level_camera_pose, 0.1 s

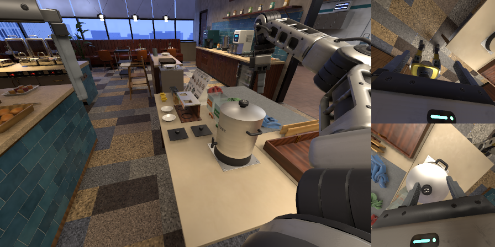R 295 181 548, 16 98 -8, -46 0 -89, 65. L -188 64 146, 0 100 0, 78 0 63, 110. Base. Camera 596, 0 54 84, 100 0 0
R574545387516598492454500411065 L453516287500600500578500563110 B500500500

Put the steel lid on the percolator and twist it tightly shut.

done
